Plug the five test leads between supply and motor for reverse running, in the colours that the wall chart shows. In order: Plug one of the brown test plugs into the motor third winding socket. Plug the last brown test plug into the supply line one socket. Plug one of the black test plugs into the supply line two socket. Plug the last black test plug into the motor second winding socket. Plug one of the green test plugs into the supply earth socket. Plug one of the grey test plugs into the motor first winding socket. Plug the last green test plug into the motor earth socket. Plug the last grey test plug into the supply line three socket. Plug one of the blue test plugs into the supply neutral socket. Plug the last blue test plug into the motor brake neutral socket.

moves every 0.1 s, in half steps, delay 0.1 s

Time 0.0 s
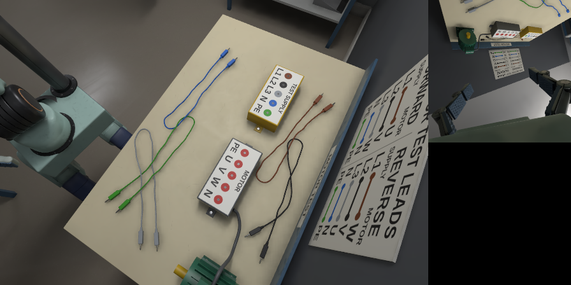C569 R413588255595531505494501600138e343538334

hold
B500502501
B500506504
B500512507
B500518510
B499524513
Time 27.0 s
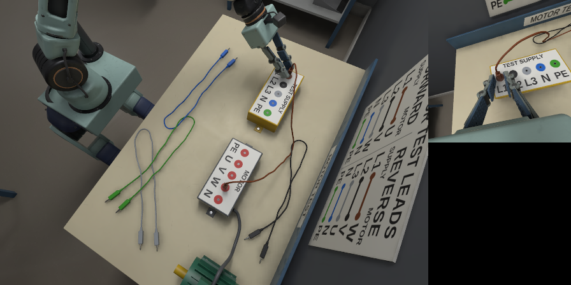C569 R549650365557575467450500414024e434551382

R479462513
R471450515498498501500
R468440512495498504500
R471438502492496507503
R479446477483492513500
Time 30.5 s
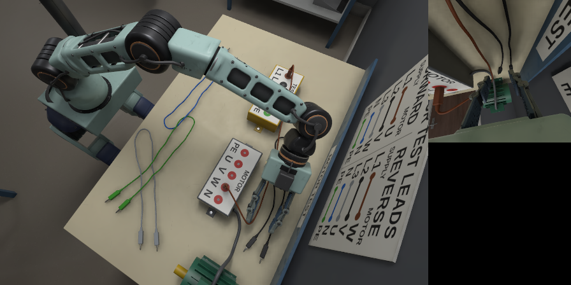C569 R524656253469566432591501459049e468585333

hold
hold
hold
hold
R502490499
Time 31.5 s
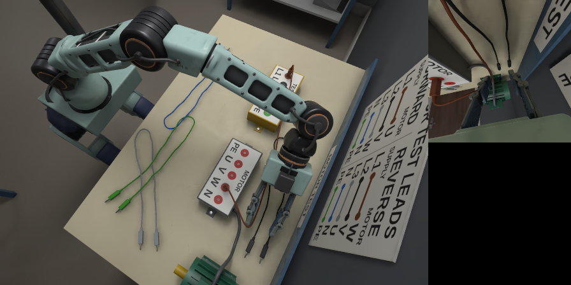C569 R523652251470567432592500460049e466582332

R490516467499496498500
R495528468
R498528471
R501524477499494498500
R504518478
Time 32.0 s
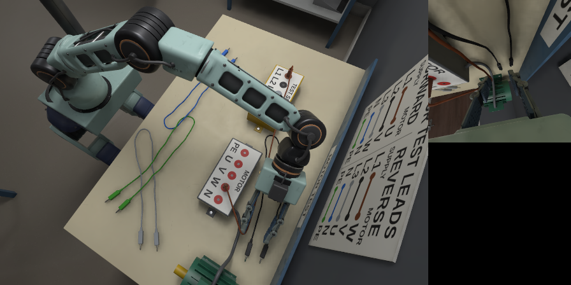C569 R520654247470567432591500460048e465582330

hold
hold
R503508476
hold
hold
hold
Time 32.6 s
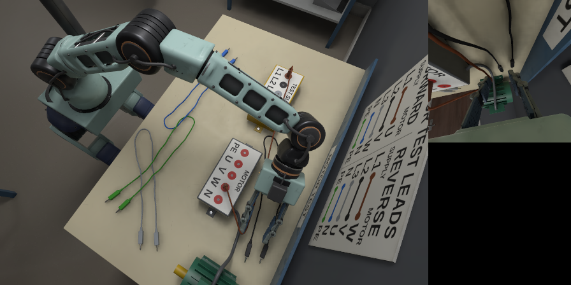C569 R520655247469567433591501459048e466582330

R507504481
R511500488
R515492500
R519484513
R523474527
R524470539
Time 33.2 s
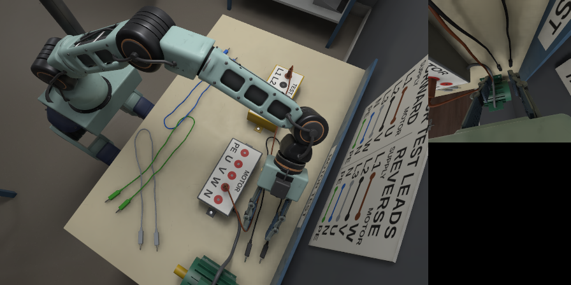C569 R522653249470567432592500460046e465581331

R523466549
R521464550
R520468544
R517476535
R511484524
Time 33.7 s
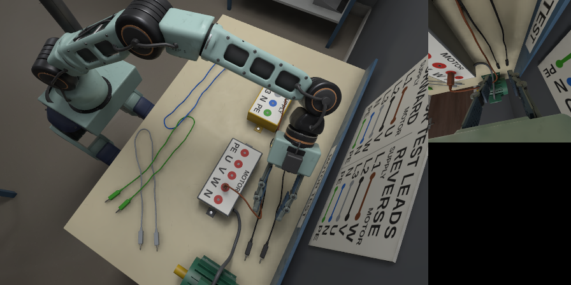C569 R528644261473567431593499462045e465579337

R507490517
R502494508
hold
R500500500
hold
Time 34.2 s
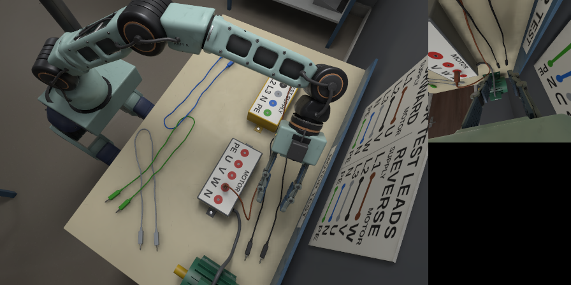C569 R529641265473567431593499462045e466579339

hold
R499496490
R498492480
R494486466
R491480455
R485480442
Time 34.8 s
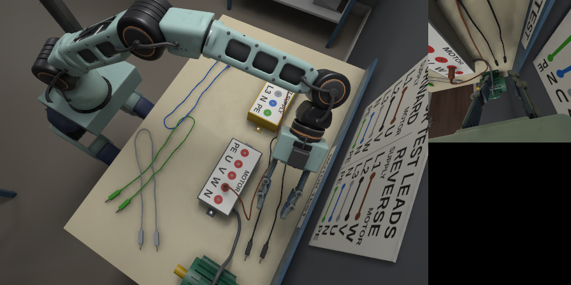C569 R528638258472567431593499462045e465579335

R479488437498500501500
R473498439
R472510450
R474524464
R483540480501500502500
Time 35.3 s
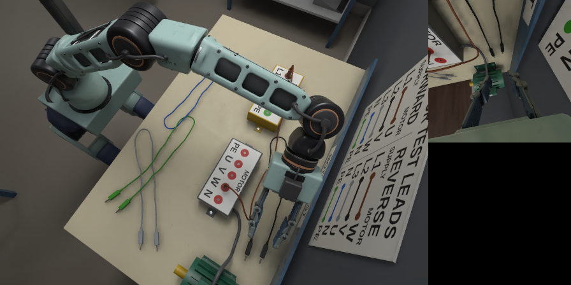C569 R522638244472567431593499462045e463578330

R492550494
R497558503
R498554507
R498546507
R499534504
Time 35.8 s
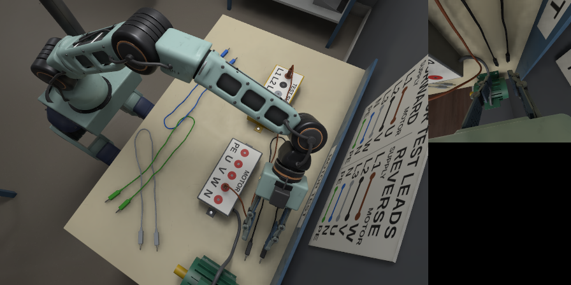C569 R520652243472567431592500462045e464580329

R499522504
R501510502
hold
R500500500
hold
R500500500500498500488
R497504497500496500500
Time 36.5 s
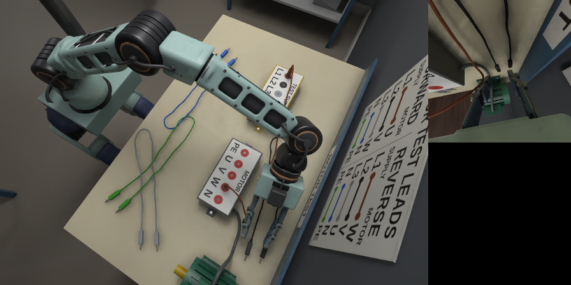C569 R520656244472567431593500462045e465582329

R494510493500492500482
R490516486500486500500
R488522483500482500500
R488524483500484500500
R491526484500488500500
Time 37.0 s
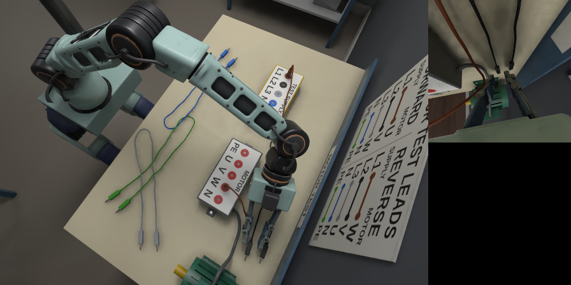C569 R518661241480567428596500473027e462576330

R493522485500492500500
R495520489
R498514492
R499508496
R499504498
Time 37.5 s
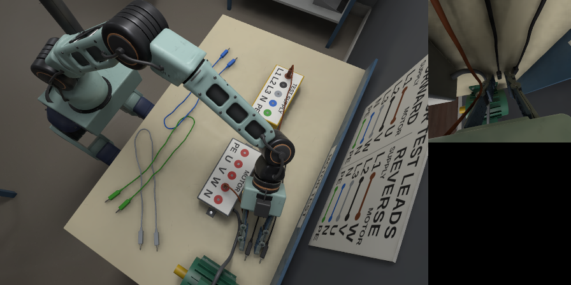C569 R516665238483567427597500478027e462577329

R499504498500500500472
hold
hold
hold
hold
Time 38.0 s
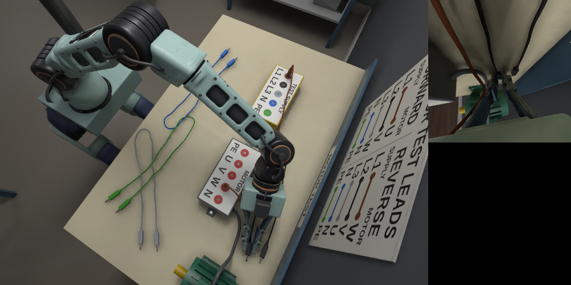C569 R516666238483567427597501478011e462577329

hold
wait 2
R502494499
R502484499
R501464504499502498500
R501446510500502494500
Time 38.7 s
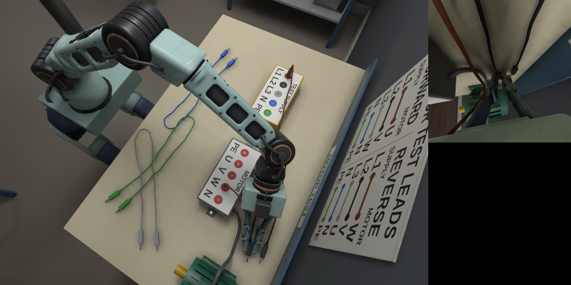C569 R516664238483567427597501478010e462576329

R505432524499506484500
R509424537498510473500
R514426559497514463500
R517434578496520453500
R523454596499522448500e461448566
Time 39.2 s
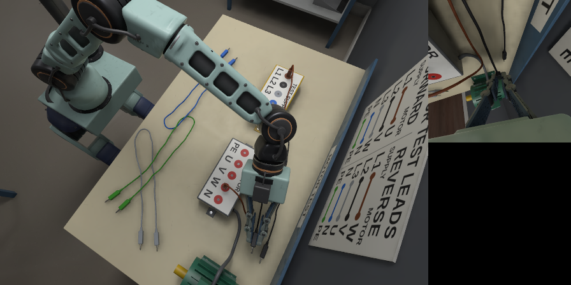C569 R518646246492568427594481471010e453563336

R527470609504524444500e462456568
R526484615506524444500
R528492619509526445500
R527496617514526448500
R528496621517526447500
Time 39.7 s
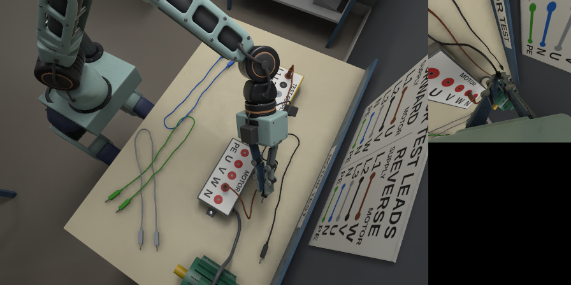C569 R525639276512569429564440452010e443552353

R527494617520526448500
R528496621522526447500
R528496621524528449500
R528496621529526451500
R528494619532526455500
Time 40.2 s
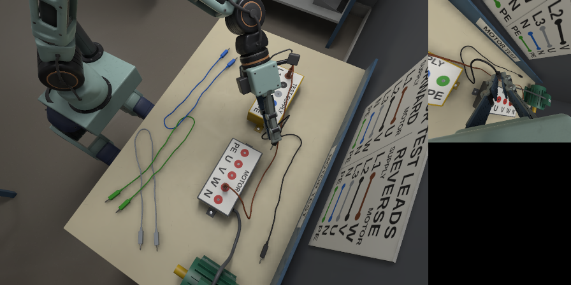C569 R533637309530571437515431429010e434547365

R528494619535526456500
R528494619535526458500
R527494617538526459500
R526496607540526461500
R520504588542524466500
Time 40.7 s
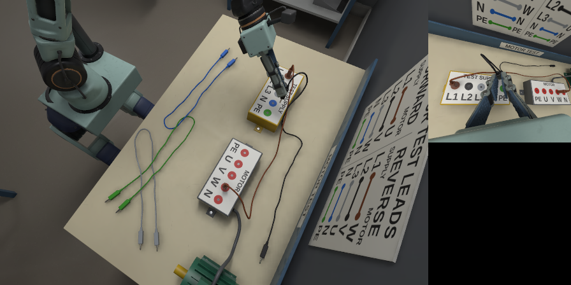C569 R540635342546574451472460413010e429545373

R515516562539520471500
R510526539533516478500
R506532519521510485500
R502534506512506492500
R501526502505502496500
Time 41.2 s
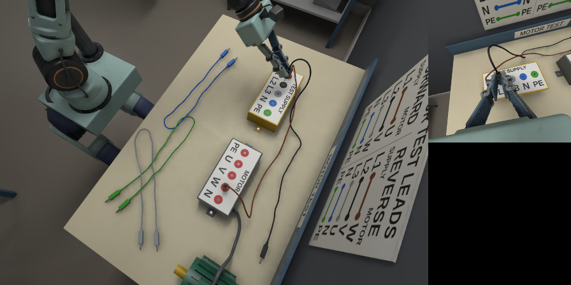C569 R544641357557574465450498413010e428546378

R499518498
hold
R500502500
hold
hold
